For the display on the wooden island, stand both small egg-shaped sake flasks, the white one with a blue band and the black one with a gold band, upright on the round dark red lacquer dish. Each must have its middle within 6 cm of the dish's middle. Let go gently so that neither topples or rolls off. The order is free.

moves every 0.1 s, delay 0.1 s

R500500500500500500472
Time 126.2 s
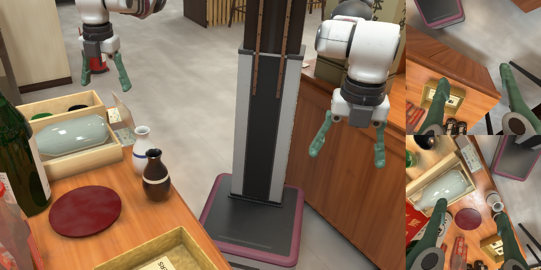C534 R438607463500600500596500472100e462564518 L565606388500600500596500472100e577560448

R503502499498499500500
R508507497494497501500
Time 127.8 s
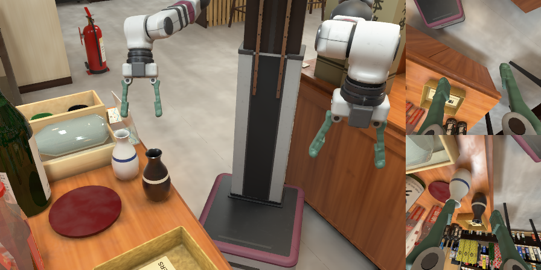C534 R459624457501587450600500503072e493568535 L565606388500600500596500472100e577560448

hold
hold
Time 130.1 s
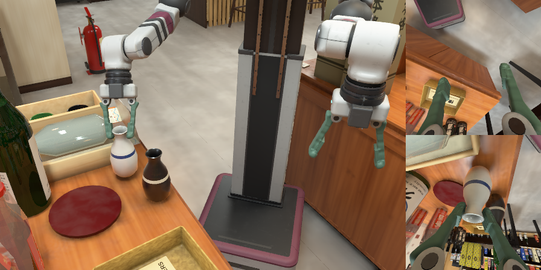C534 R446631444502587450600500504032e478569522 L565606389500600500596500472100e577560448

R487494460500501500500
R486498456500502500500
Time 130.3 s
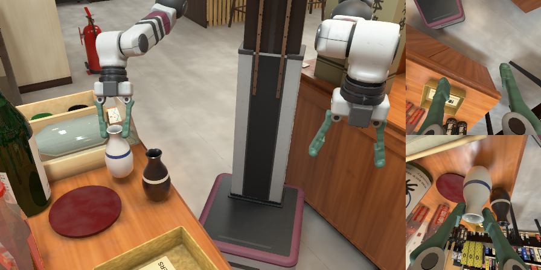C534 R444628437501587450600500503032e475569516 L565606389500600500596500472100e577560448

R486499456
R486499458499502500500
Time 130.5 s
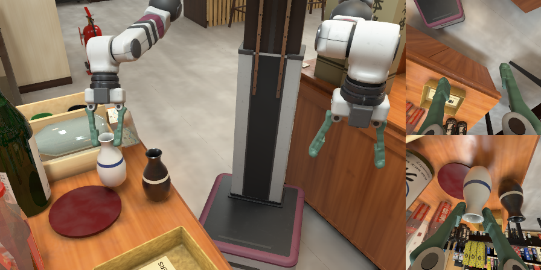C534 R441628427501587450600500502032e472568506 L565606388500600500596500472100e577560448

R486498458499502501500
R487498461500502501500
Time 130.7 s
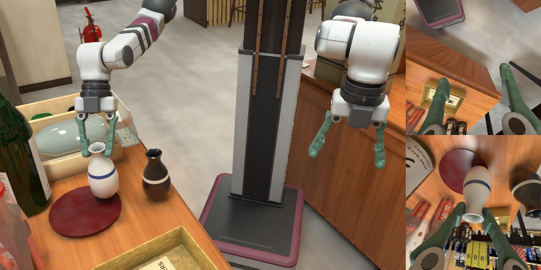C534 R438628418501587450600499500032e469565496 L565606388500600500596500472100e577560448

R489498465
R491499473
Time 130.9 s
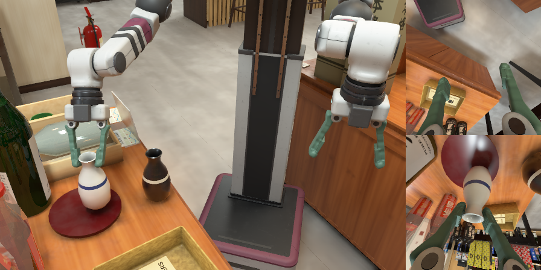C534 R436628409500586450600500499032e467561486 L565606388500600500596500472100e577560448

R494499482500501500500
R497499492
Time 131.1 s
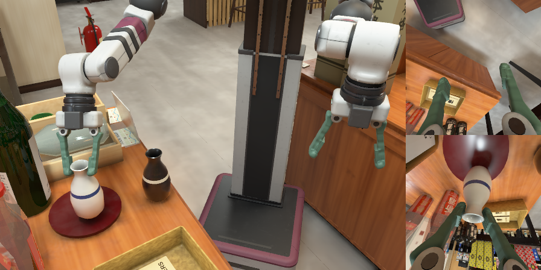C534 R434628402500587450600500499032e466557477 L565606388500600500596500472100e577560448

R499499498
hold
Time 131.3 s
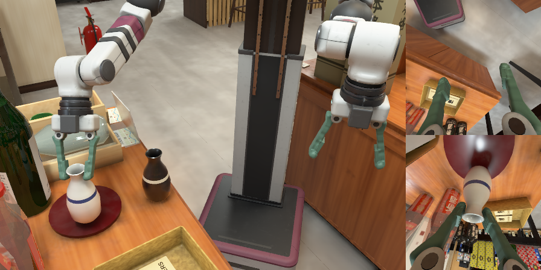C534 R433628400499587450600500498032e465554473 L565607388500600500596500472100e577560448

hold
R501506500
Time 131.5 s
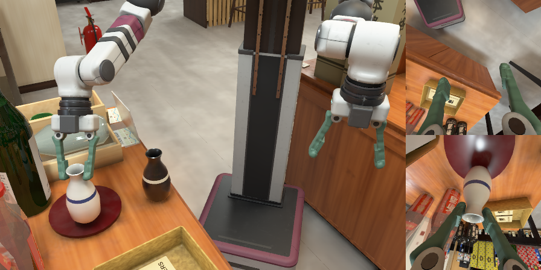C534 R433628400499587450600500498032e465554473 L565606388500600500596500472100e577560448

R501513500
R500512500
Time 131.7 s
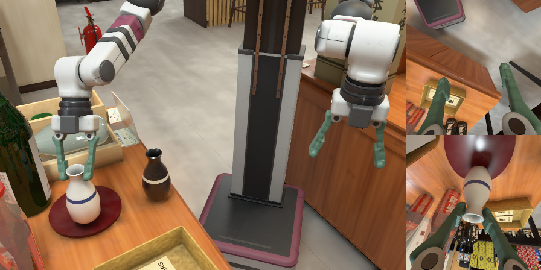C534 R433629400499586450600500498032e465553472 L565606388500600500596500472100e577560448

R500506500
R500502500
